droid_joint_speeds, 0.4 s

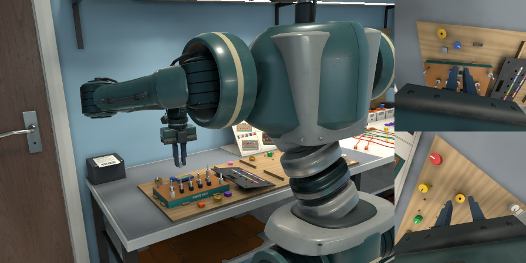R joints 64 70 -80 85 -97 74 -123, 448 -460 52, 1 0 -100, -68 -73 -1, 38. L joints 82 32 -95 97 81 -81 59, 459 110 94, 1 0 -100, -14 -99 0, 13. Torso joints 416. Base. Camera -488 539 448, 86 -45 -24, -48 -88 -6

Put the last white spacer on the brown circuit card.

[0.00, 0.00, 0.00, -0.01, 0.00, 0.00, 0.00, 0.66, 0.04, 0.61, 0.07, 0.38, 0.05, -0.06, -0.24, 1.00, 0.000, 0.000, 0.000, 0.000]
